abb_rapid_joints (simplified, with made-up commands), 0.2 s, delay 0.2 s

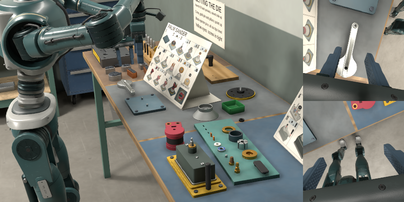R joints 106 41 -87 113 -74 97 -107, 393 -140 328, 0 0 -100, 0 -100 0, 110. L joints 78 86 -93 115 -86 67 -52, 364 359 139, 5 -24 -97, -98 -19 -1, 45. Torso joints 510. Base. Camera 290 -1749 832, 8 92 -39, 99 -11 -6
T_ROB_R: MoveAbsJ [105.7,41.1,-87.3,112.8,-73.9,97.3,-107.0], v10, fine, tool0;
T_ROB_R: g_MoveTo 110.0;
T_ROB_L: MoveAbsJ [77.8,85.8,-93.4,114.9,-86.4,67.1,-52.4], v10, fine, tool0;
T_ROB_L: g_MoveTo 45.2;
Set_torso [510.5];
Set_base [0.0,0.0,0.0];

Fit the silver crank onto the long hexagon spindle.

T_ROB_L: MoveAbsJ [76.8,85.3,-93.9,114.1,-86.9,65.8,-52.8], v50, fine, tool0;
